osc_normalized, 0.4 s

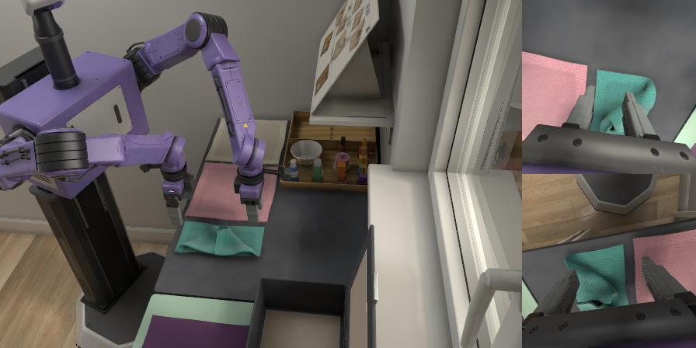R 334 16 851, -1 -2 -100, -35 94 -2, 94. L 528 90 852, 1 0 -100, 35 -94 1, 42. Base. Camera 1075 -710 1829, -41 63 -66, 87 49 -7

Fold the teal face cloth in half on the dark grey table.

[-0.002, 0.008, -0.026, 0.000, 0.000, 0.000, -1.00, -0.001, -0.001, -0.025, 0.000, 0.000, 0.000, 0.10, 0.000, 0.000, 0.000]
